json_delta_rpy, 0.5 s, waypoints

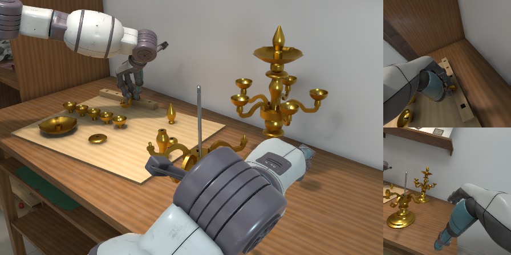R 603 -498 277, 29 43 -86, 88 23 41, 119, tips 21 -14 152, 30 130 154, 6 130 155. L 835 553 61, 12 9 -99, 41 -91 -3, 3, tips 22 -47 153, 34 -70 155, 9 -70 154. Base. Camera 236 -939 664, 44 79 -42, 87 -50 -3

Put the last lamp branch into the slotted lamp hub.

{"right": {"position": {"x": -0.2, "y": 0.0, "z": 0.2}, "thumb": {"thumb_x": -0.1, "thumb_y": 0.1, "thumb_z": 0.0}, "index": {"index_x": 0.0, "index_y": -0.1, "index_z": 0.0}}, "left": {"position": {"x": 0.1, "y": 0.1, "z": 22.6}, "grip": 0.00, "thumb": {"thumb_x": 1.0, "thumb_y": -14.8, "thumb_z": -5.3}, "index": {"index_x": -2.4, "index_y": 8.0, "index_z": -2.9}, "middle": {"middle_x": 0.0, "middle_y": 8.0, "middle_z": -3.6}}, "base": {"forward": -0.1, "left": -0.1, "turn_left": 0.0}}
